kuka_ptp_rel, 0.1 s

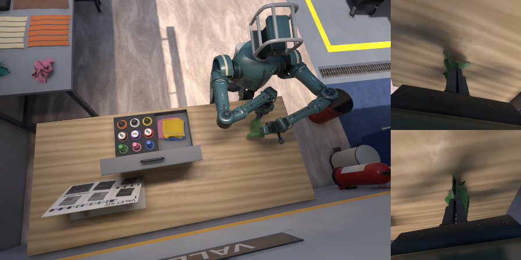R joints 96 13 -85 126 82 -98 112, 314 4 163, 29 0 -96, 0 100 0, 4. L joints 108 14 -103 92 113 -83 -106, 420 3 164, -9 0 -100, 1 -100 0, 2. Torso joints 364. Base. Camera 678 -597 1287, -29 16 -94, 20 98 10

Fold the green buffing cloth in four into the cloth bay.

R: GRIP(4.5)
L: GRIP(3.1)
